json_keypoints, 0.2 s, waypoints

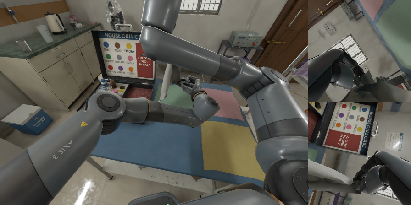R 587 -180 362, 36 -74 -57, 90 43 1, 0, tips 15 36 124, 24 48 124, 6 47 125, -14 43 56. L 586 -252 164, 84 53 -10, -53 85 0, 0, tips 17 -39 125, 24 -53 125, 6 -51 126, -13 -40 67. Base. Head -11 46. Camera 129 -16 522, 68 -14 -72, -20 -98 0
{"right": {"points": [543.9, -92.1, 430.4, 578.4, -184.8, 361.7, 596.4, -176.1, 362.0], "thumb": [15.4, 36.4, 124.3], "index": [23.5, 47.9, 124.1], "middle": [5.6, 47.1, 125.0], "ring": [-13.6, 42.7, 56.3]}, "left": {"points": [484.4, -315.7, 175.9, 580.2, -243.7, 164.1, 590.8, -260.6, 164.0], "thumb": [16.8, -38.9, 124.8], "index": [24.0, -53.4, 125.4], "middle": [5.6, -51.4, 126.0], "ring": [-13.1, -39.9, 67.0]}, "base": [0.0, 0.0, 0.000], "head": [-0.200, 0.799]}

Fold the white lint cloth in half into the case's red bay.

{"right": {"points": [543.9, -92.1, 430.5, 578.3, -184.8, 361.8, 596.3, -176.1, 362.0], "thumb": [18.4, 56.3, 117.7], "index": [22.8, 40.9, 121.2], "middle": [5.6, 39.6, 120.7], "ring": [-13.5, 42.8, 56.2]}, "left": {"thumb": [17.3, -47.8, 121.7], "index": [23.7, -49.3, 124.3], "middle": [5.6, -45.9, 123.6], "ring": [-13.1, -40.3, 66.0]}}
